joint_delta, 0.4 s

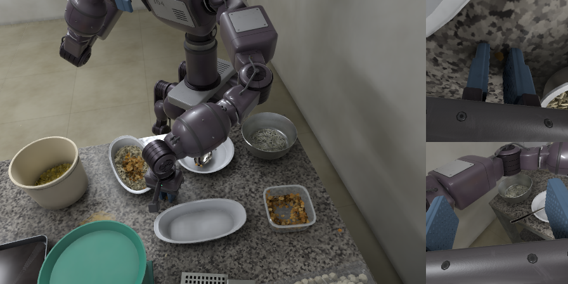R joints 79 21 -21 135 -113 62 24, 456 98 1209, -1 100 -7, 99 0 -16, 94. L joints 77 63 -54 69 -101 82 36, 778 399 812, 0 0 -100, 25 -97 0, 18. Torso joints 138. Camera 1116 799 1594, -55 -38 -74, -55 84 -2

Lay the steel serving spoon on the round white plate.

L500500500500500500500490
